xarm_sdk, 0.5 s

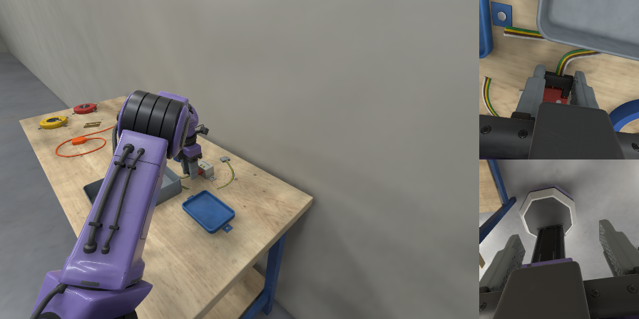R 387 -163 304, 0 0 -100, 0 -100 0, 94. L 489 582 40, -2 0 -100, 10 100 0, 34. Base. Head 39 34. Camera 113 55 522, 64 52 -56, 63 -78 0
right.set_servo_cartesian([387.0, -163.2, 303.7, -179.9, -0.3, -0.1])
right.set_gripper_position(850)
left.set_servo_cartesian([489.1, 581.6, 40.3, -179.9, -1.2, 174.4])
left.set_gripper_position(309)
base.move(0.0, 0.0, 0.0)
head.move(39.0, 34.5)

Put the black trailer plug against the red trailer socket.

right.set_servo_cartesian([385.3, -163.2, 304.2, -179.9, -0.3, -0.1])
left.set_servo_cartesian([506.0, 580.8, 39.2, -180.0, 0.4, 175.0])
left.set_gripper_position(218)
base.move(0.1, 0.0, 0.0)
head.move(38.8, 34.4)
